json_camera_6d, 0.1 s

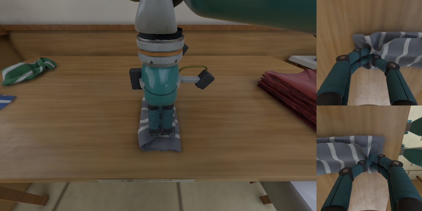R 3 44 250, 0 74 67, 3 67 -74, 0, tips 0 -2 144, 12 7 145, -12 9 146. L 1 -72 379, 0 75 67, 0 67 -75, 0, tips 0 3 145, 12 -7 146, -12 -8 145. Base. Head 0 42. Camera 1051, 0 -74 -67
{"right": {"position": [0.003, 0.044, 0.250], "rotation": [0.999, -0.022, 0.025, 0.033, 0.669, -0.743], "gripper": 0.000, "thumb": [0.000, -0.002, 0.144], "index": [0.012, 0.007, 0.145], "middle": [-0.012, 0.009, 0.146]}, "left": {"position": [0.001, -0.072, 0.379], "rotation": [1.000, -0.001, -0.001, -0.001, 0.666, -0.746], "gripper": 0.000, "thumb": [0.000, 0.003, 0.145], "index": [0.012, -0.007, 0.146], "middle": [-0.012, -0.008, 0.145]}, "base": [0.000, 0.000, 0.000], "head": [-0.002, 0.735]}

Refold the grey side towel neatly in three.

{"right": {"position": [0.003, 0.035, 0.241], "rotation": [0.999, -0.022, 0.024, 0.033, 0.666, -0.745], "gripper": 0.000, "thumb": [0.000, 0.022, 0.128], "index": [0.012, -0.010, 0.137], "middle": [-0.012, -0.011, 0.136]}, "left": {"position": [0.001, -0.082, 0.371], "rotation": [1.000, -0.001, 0.000, 0.001, 0.665, -0.747], "gripper": 0.000, "thumb": [0.000, -0.022, 0.128], "index": [0.012, 0.012, 0.136], "middle": [-0.012, 0.010, 0.136]}, "base": [0.000, 0.000, 0.000], "head": [-0.003, 0.735]}
